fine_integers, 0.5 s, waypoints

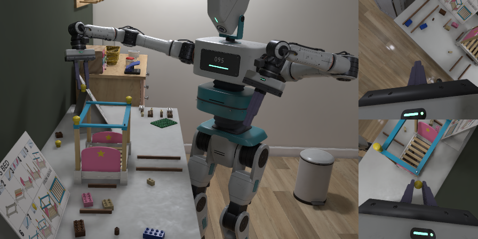R 515 -475 308, 13 30 -94, 91 -41 0, 26. L 477 336 344, 32 -14 -94, 6 -98 17, 0. Base. Camera 1603 900 772, -75 -57 -33, -62 78 6
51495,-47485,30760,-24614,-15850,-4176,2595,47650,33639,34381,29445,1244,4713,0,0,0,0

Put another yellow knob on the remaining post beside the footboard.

52094,-44888,29643,-23458,-17085,-4155,0,47652,33636,34380,29442,1241,4713,0,-1,0,-2
